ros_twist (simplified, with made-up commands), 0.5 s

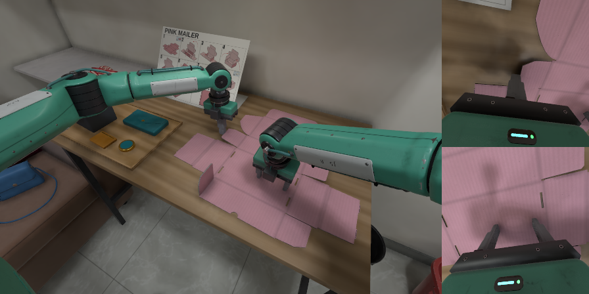R 627 -103 16, 21 -1 -98, -2 -100 0, 73. L 735 140 28, 1 -9 -100, 2 -100 9, 0. Base. Camera 228 -169 523, 61 38 -70, 53 -85 0

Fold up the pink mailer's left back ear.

right_twist: {linear: {x: 0.000, y: 0.001, z: 0.000}, angular: {x: 0.00, y: 0.00, z: 0.00}}
right_gripper: {position: 0.073}
left_twist: {linear: {x: 0.001, y: -0.057, z: 0.056}, angular: {x: -0.42, y: 0.00, z: 0.00}}
left_gripper: {position: 0.000}
cmd_vel: {linear: {x: 0.000, y: 0.000}, angular: {z: 0.000}}
